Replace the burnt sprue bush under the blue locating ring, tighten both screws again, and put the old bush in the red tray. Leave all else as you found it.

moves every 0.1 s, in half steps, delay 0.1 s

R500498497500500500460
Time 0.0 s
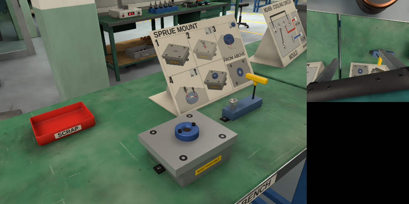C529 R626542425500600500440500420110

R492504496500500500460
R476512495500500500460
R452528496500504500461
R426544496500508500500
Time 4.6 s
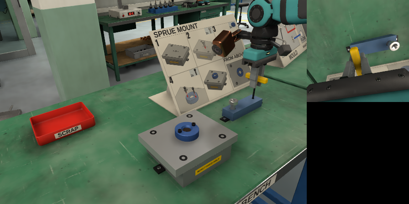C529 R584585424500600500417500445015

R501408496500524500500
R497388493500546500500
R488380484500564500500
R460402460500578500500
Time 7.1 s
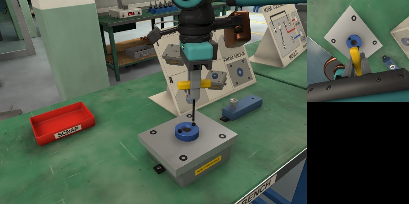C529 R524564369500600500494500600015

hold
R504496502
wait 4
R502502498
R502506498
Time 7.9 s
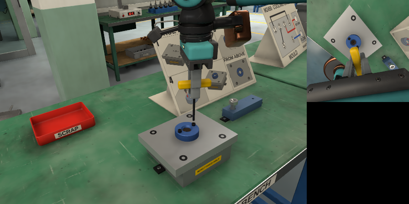C529 R524564370500600500494500600015

R502510496
R502510498
R502508498
R502508500
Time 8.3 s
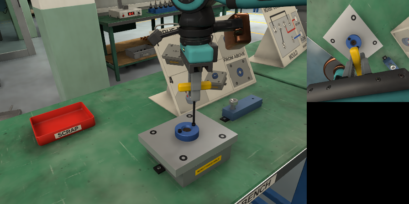C529 R524566369500600500494500600015

hold
hold
R502500500
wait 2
R502500500500456500500
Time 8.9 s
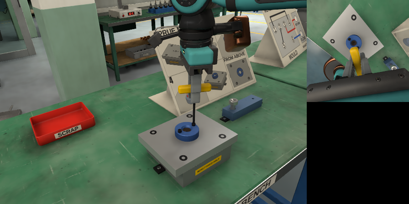C529 R524566369500600500494500600015

R502500500500414500500
R502500498500380500500
R502500499502370501500
R503500499502368501500
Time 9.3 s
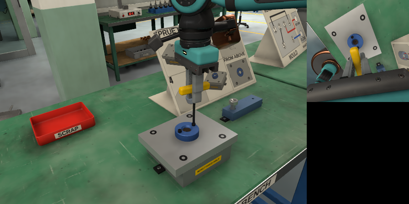C529 R524566369500600499449501586015

R503500500502368501500
R503500500501368501500
R502500499501366502500
R502500499500366500500
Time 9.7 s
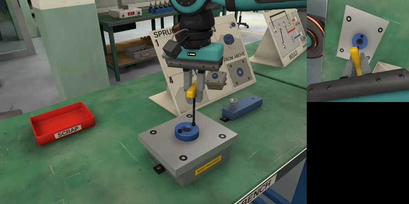C529 R524566369500600500406500534015

R502500500500366500500
R502500500500368500500
R502500500500368502500
R503500499499368502500
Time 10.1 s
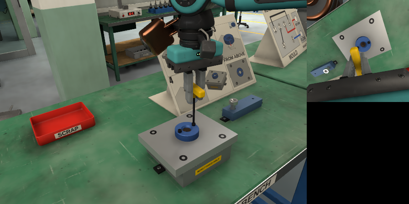C529 R524566369501600500414501449015

R503500500499368502500
R503500500500368500500
R502500499500368500500
R502500499500366500500
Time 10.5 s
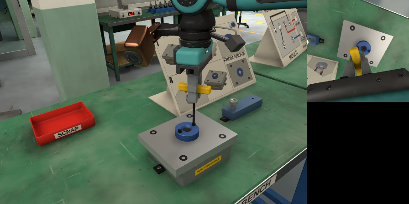C529 R524566369500600500474500403015

R502500500500366500500
R502500500498366500500
R502500500499368498500
R502500501501368498500
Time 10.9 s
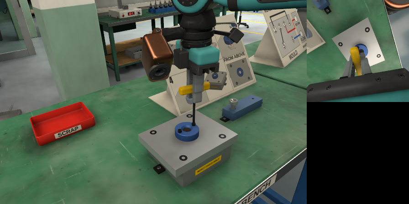C529 R524566369499600500550501413015

R501500498501368498500
R501500499500368500500
R502500499499368498500
R502500499499368498500
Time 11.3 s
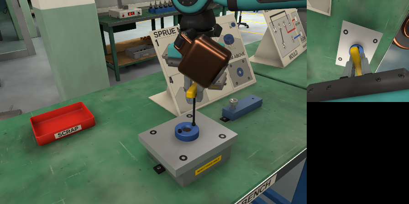C529 R524566369499600500596501473015

R502500500500366498500
R502500498502366500500
R502500498502374498500
R503496499503412499500
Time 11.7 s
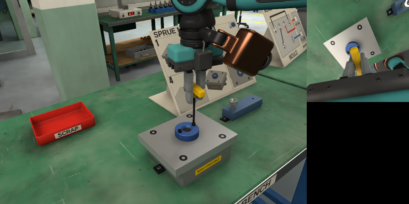C529 R524566369499600500587501549015

R501494498501452498500
R503490500
R503486500500504500500
R503486500500546500500
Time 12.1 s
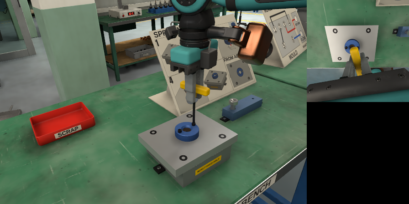C529 R524566369500600500569500572015

R503492500500590500500
R501498499500622500500
R501498498500632500500
R503498499499636502500
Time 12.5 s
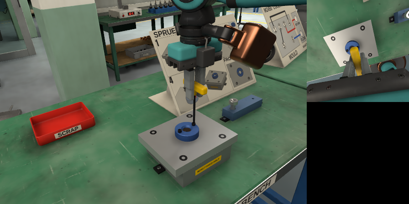C529 R524565369500600500596500529015

R502498498500636502500
R502498500500638502500
R502496500500638502500
R502496499500638500500
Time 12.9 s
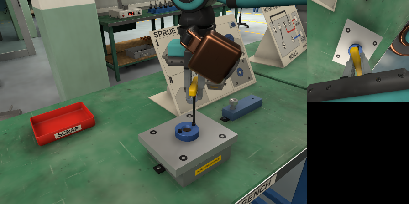C529 R524565369500600500587500451015

R502496499500636500500
R501498499501636501500
R501498498502638501500
R503498499501638503500
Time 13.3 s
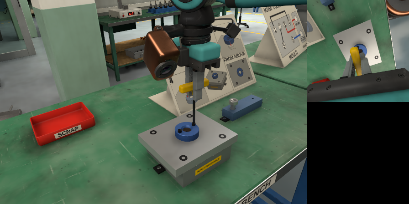C529 R524565370501600500524500403015

R502498498500638502500
R502498498500638502500
R502496499500638500500
R502496499502638499500
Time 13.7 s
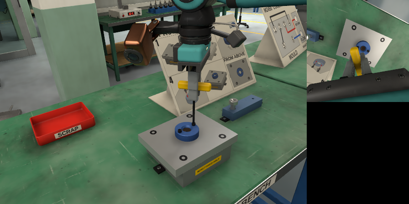C529 R524565369500600499445499416015

R502496499502636499500
R501498498501636498500
R503498499500638500500
R502498499500638500500
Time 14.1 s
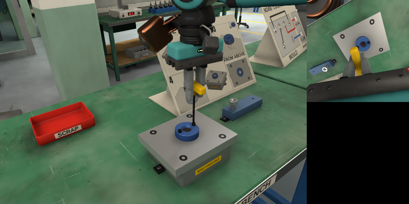C529 R524565369500600500402500482015

R502498498502638500500
R502498498502638500500
R502498499500638500500
R502496499500638500500
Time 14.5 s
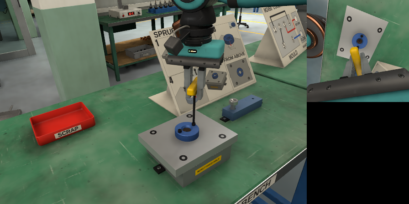C529 R524565369500600500414499551015

R500498500499630499500
R501500498498592499500
R500504500
R502506499
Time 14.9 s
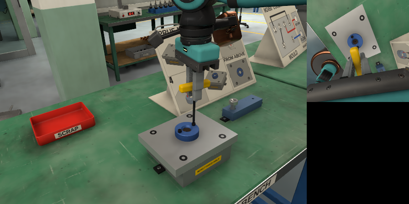C529 R524565369500600500475500597015

R502508500
hold
hold
hold
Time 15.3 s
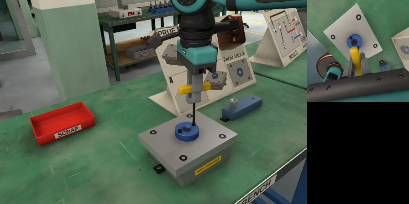C529 R524566369500600500478500598015

R502500498502456500500
R502500498502410500500
R502500499500374500500
R503500499500364500500
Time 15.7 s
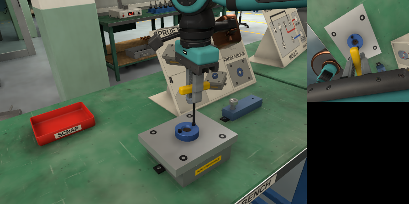C529 R524566369500600500450500587015

R503500500500362500500
R501500499501362501500
R502500499501360502500
R502500499500360500500
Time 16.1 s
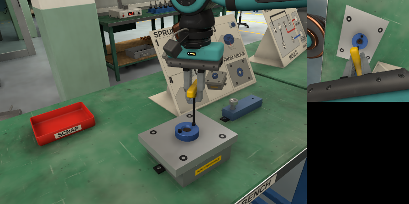C529 R524566369500600500403500524015

R502500500500360500500
R502500500500362500500
R502500499499362502500
R503500499499362502500
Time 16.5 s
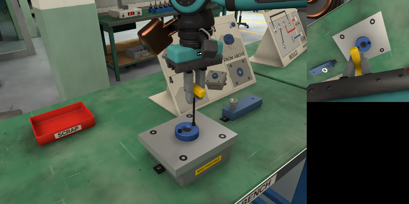C529 R524566369501600500411501454015

R503500500499360502500
R503500500500360500500
R502500499500360500500
R502500499500360500500
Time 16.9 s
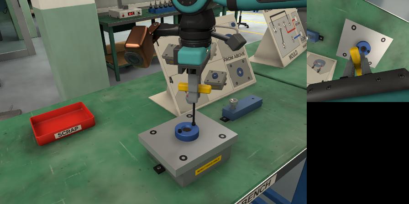C529 R524566369500600501482501402015

R502500500500360498500
R502500500498362498500
R502500501499362497500
R503500499498362499500
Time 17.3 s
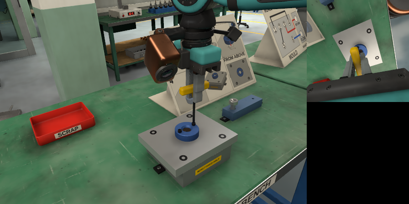C529 R524566369500600501551501414015

R501500499500360500500
R502500499500360500500
R502500499501360497500
R502500500500362498500
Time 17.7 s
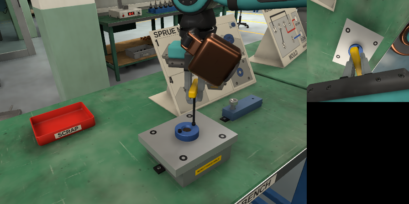C529 R524566369499600500599501489015

R502500500500362498500
R502500498500368500500
R503496499503406499500
R501494498503450499500
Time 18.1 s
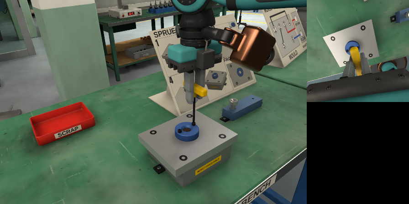C529 R524566370500600499583501556015

R501490499
R503486500500504500500
R503488500500544500500
R503492500500588500500
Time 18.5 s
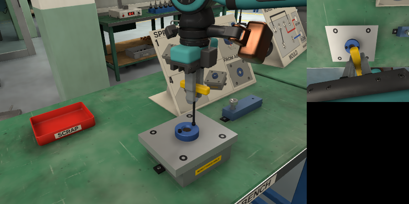C529 R524565369500600500571500571015

R501496499500620500500
R501498498500632500500
R503498499499636502500
R502498498500638502500
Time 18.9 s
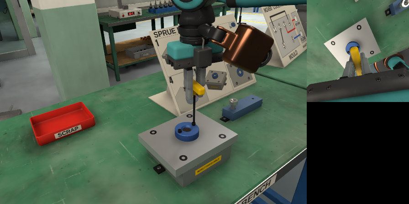C529 R524564369501600500599499510015

R502496500500638502500
R502496500500638502500
R502498499501638502500
R503498498501638502500
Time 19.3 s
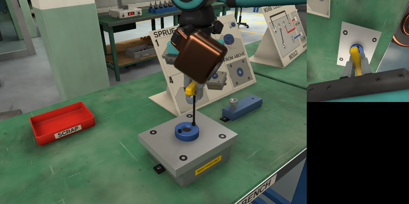C529 R524564370500600500582500442015

R503498497500638500500
R503496499499636502500
R503498499499636502500
R502498498502638502500
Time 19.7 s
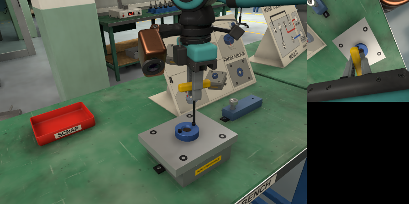C529 R524565369501600500514500401015

R502498498502638500500
R502496499502638499500
R500496500500638500500
R502496499500638500500
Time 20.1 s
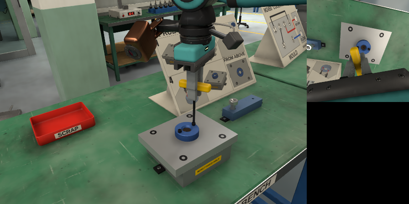C529 R524564369500600500430500429015

R501498498500638500500
R501498498501636498500
R502498499502636499500
R502498500502638500500
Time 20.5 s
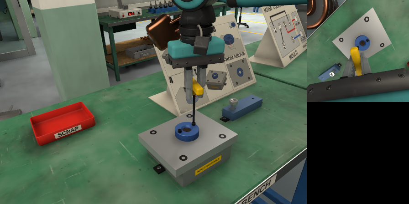C529 R524564369500600499400500492015

R502498500500638500500
R502498499500638500500
R502498499499638498500
R501498499500630500500
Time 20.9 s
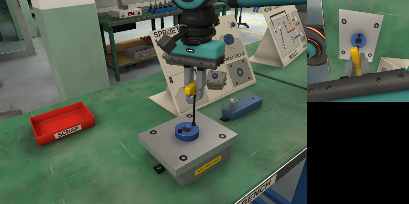C529 R524565369499600500426500567015

R501500498500592500500
R501504498500548500500
R501506498
R502508500
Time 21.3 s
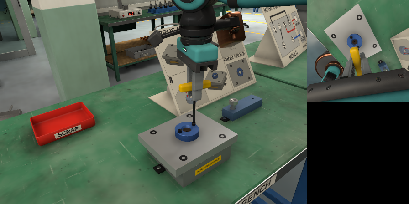C529 R524565369500600500477499597015

R502504500
hold
hold
R502500498500456500500
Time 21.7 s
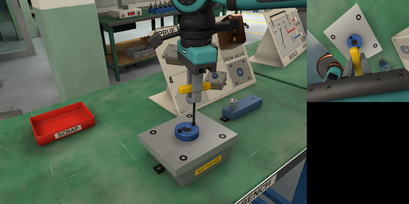C529 R524566369500600500478500598015

R502500498500410500500
R502500499500374500500
R503500499500364500500
R503500500500362500500
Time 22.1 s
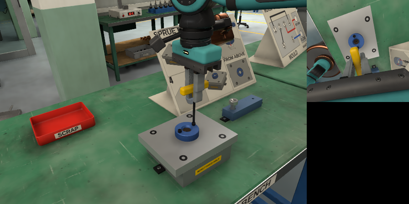C529 R524566369500600500434500575015

R503500500501360501500
R502500499501360502500
R502500499501360502500
R502500500500362500500
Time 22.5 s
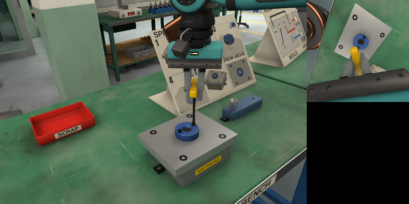C529 R524566369500600500400500503015

R502500500500362500500
R502500499500360500500
R503500499499360502500
R503500500499360502500
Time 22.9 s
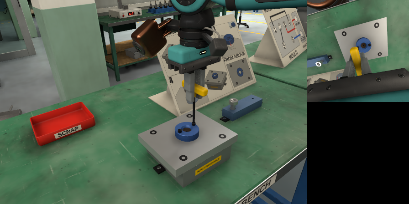C529 R524566369501600500422501437015

R503500500498362501500
R502500499500362500500
R502500499500360500500
R502500500500360498500
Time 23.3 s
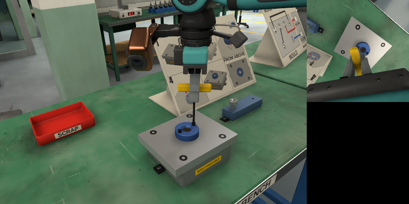C529 R524566369500600501502501400015

R502500500498360498500
R502500501499362497500
R503500499500362500500
R501500499500362500500
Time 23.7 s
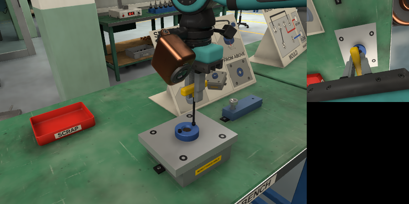C529 R524566369500600500575500434015

R502500499500360500500
R502500499501360497500
R502500500500360498500
R502500500500362498500
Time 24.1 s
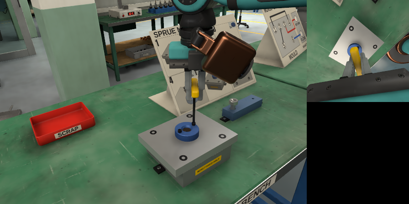C529 R524566369499600500600501509015

R502500498500368498500
R503496499503406499500
R501494498
R501490499
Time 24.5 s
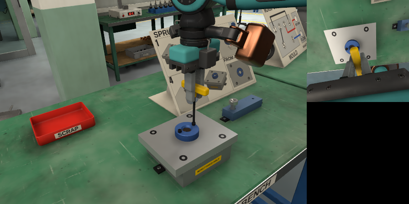C529 R524566369500600500571500570015

R503486500500504500500
R503488500500544500500
R503492500500588500500
R501496499500620500500
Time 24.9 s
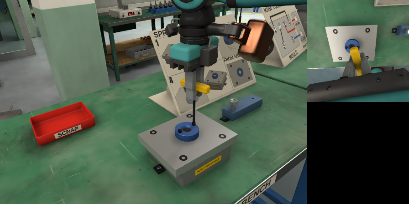C529 R524564370500600500574500567015

R501498498499632502500
R503498499499636502500
R502498498500638502500
R502496500500638502500
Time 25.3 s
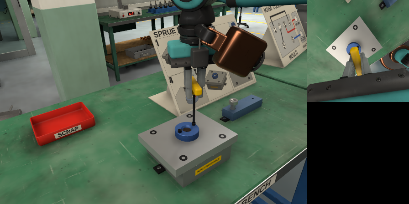C529 R524564369500600500600500500015

R502496500500638502500
R502498499501638502500
R503498498500638500500
R503498497500636500500
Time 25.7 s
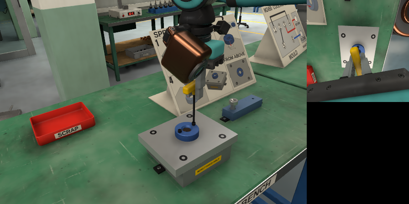C529 R524564370500600500568500427015

R503496499499636502500
R503496499501638503500
R502496500502638502500
R502498498502638500500
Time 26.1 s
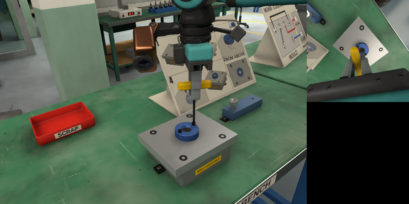C529 R524564369500600500483500401015

R502498499500638500500
R502498499500638500500
R502498499500638500500
R501498498501636498500
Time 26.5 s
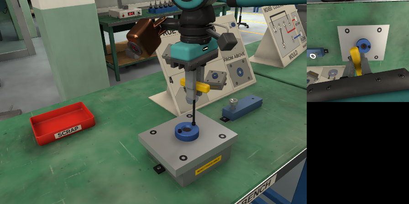C529 R524564369500600499417499445015

R501498498501636498500
R501498498501636498500
R502496498502638500500
R502496500502638500500
